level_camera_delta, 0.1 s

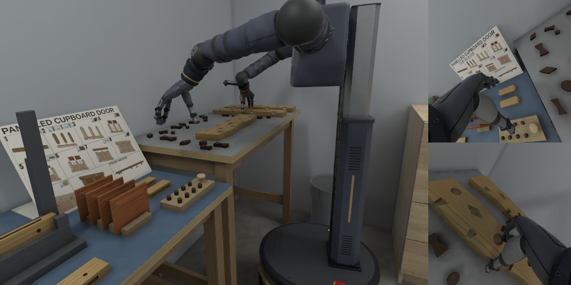R 175 256 1633, 2 100 5, 34 -5 94, 74, tips 15 -7 125, 20 42 64, 4 123 122, -14 122 115, -21 38 55. L -124 161 865, 0 100 0, 95 0 -30, 96, tips 15 12 123, 21 -106 124, 4 -106 125, -13 -107 122, -28 -104 102. Base. Camera 1133, -1 27 96, 100 5 0

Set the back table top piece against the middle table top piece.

R500515500500500500501t500500500i500500500m500500501r500500500l500500500 B500500500
